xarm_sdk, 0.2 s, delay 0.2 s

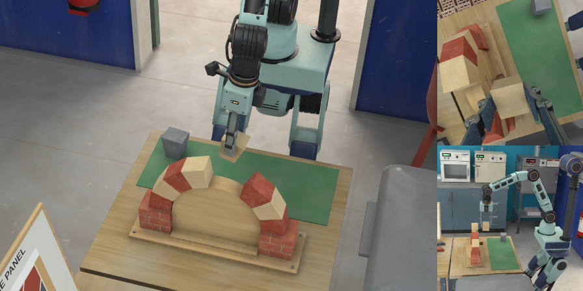R 528 14 244, 0 -9 -100, -100 7 0, 49. Base. Camera 1744 302 1372, -71 -19 -68, -27 96 1
arm.set_servo_cartesian([528.3, 14.2, 244.0, -179.8, -5.1, -94.2])
arm.set_gripper_position(301)
base.move(0.0, 0.0, 0.0)

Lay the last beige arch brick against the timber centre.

arm.set_servo_cartesian([599.0, 45.9, 260.2, -180.0, -9.9, -90.4])
arm.set_gripper_position(244)
